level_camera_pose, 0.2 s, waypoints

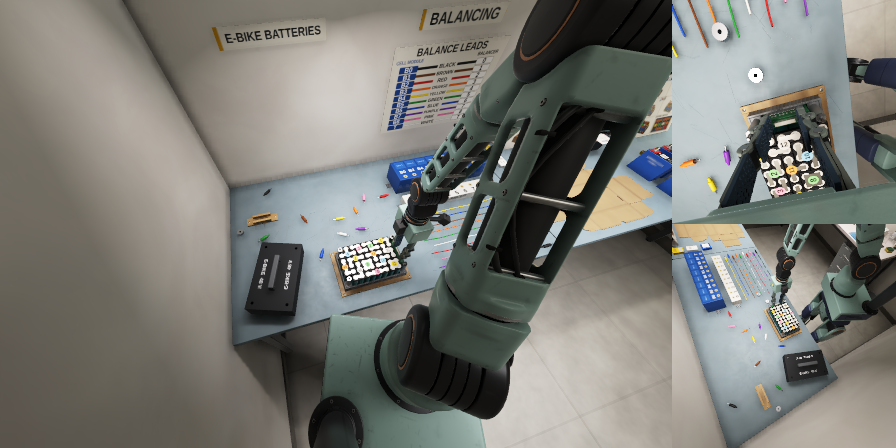R 214 669 353, 0 100 0, 26 0 -96, 39. Base. Camera 751, 0 83 56, 100 0 0
R553667338500600500526500404039 B500500500

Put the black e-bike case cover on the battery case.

R553663338
